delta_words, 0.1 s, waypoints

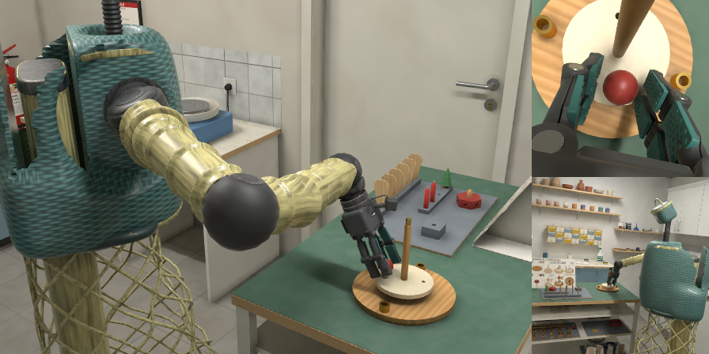R 252 717 1198, 41 89 -22, -51 3 -86, 47. Base. Camera 1667, -1 39 92, 100 2 0

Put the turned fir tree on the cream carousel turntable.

R right 5 up 27 away 18 tipaway 0 open 1 B500500500
